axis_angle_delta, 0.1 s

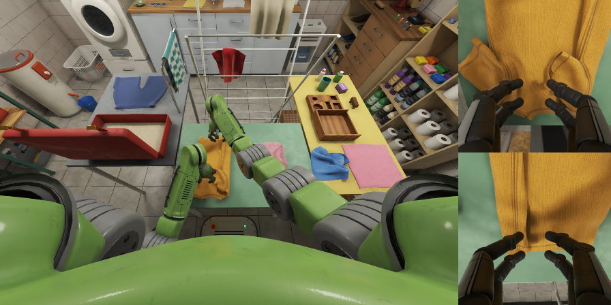R 584 58 868, 0 0 -100, 0 100 0, 34, tips 18 -25 147, 18 25 147, -18 25 147, -18 -25 147. L 339 123 874, 1 -1 -100, -1 -100 1, 37, tips 19 27 147, 18 -27 147, -18 -27 147, -18 27 147. Base. Head 0 62. Camera 98 1 1605, 47 0 -88, 0 -100 0

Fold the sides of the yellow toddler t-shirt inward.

right position: -0.1 0.6 1.0; gripper: 3.5; thumb: 0.0 -0.1 0.0; index: 0.0 0.1 0.0; middle: 0.0 0.0 0.0; ring: 0.0 -0.1 0.0
left position: 0.1 1.7 0.9; rotation: 0.98 0.18 -0.03 0.2; gripper: 3.9; thumb: 0.0 0.0 0.0; index: 0.0 -0.1 0.0; middle: 0.0 -0.1 0.0; ring: 0.0 0.1 0.0
base: 0.0 0.0 0.0
